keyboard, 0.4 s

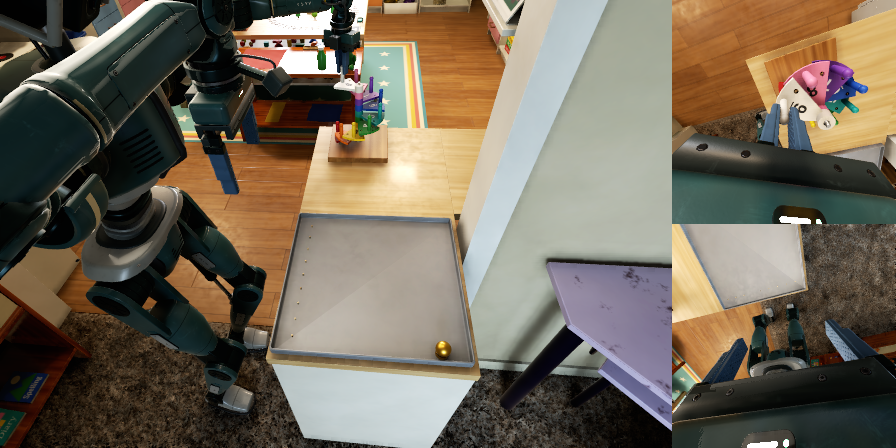R -157 332 443, 0 100 0, -10 0 -100, 110. L -2 536 1185, -1 100 0, 81 0 -58, 12. Base. Camera 801, -3 74 68, 100 4 0

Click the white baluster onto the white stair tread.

L> f1 z15
